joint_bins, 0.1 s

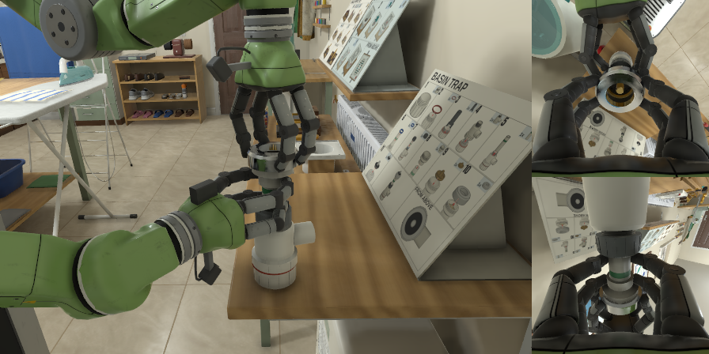R joints -25 -41 24 82 -46 36 -66, 389 30 157, 73 68 1, -68 73 0, 25, tips 19 -21 145, 18 20 145, -18 24 146, -18 -26 146. L joints -27 -33 79 66 123 144 95, 394 34 214, 1 -1 -100, -57 82 -1, 56, tips 19 36 146, 18 -36 146, -18 -36 146, -18 35 146. Torso joints 831. Base. Camera 348 -464 394, 6 91 -40, 100 -8 -3

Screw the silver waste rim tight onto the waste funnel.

127 130 124 129 129 127 127 20 128 128 128 128 128 128 128 128 128 128 128 128 128 124 134 122 134 120 92 82 128 128 128 128 128 128 128 128 128 128 128 128 130 128 128 128
